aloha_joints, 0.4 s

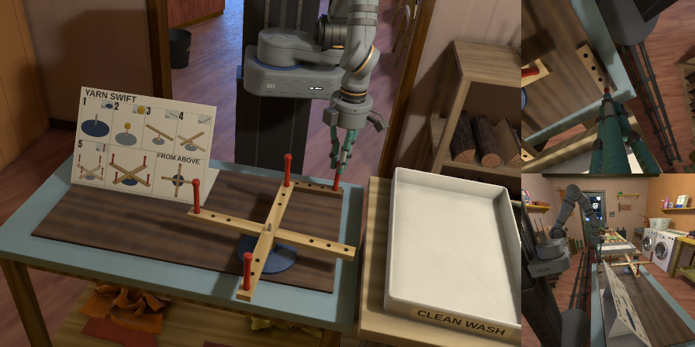R joints -70 68 25 130 -7 28 82, 397 159 102, 0 0 -100, -100 -5 0, 16. Torso joints 715. Base. Camera 1429 -83 820, -81 3 -59, 0 100 6
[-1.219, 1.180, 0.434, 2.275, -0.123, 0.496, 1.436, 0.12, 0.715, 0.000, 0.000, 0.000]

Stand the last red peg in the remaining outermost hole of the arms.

[-1.206, 1.164, 0.383, 2.266, -0.142, 0.566, 1.419, 0.06, 0.715, 0.000, 0.000, 0.000]
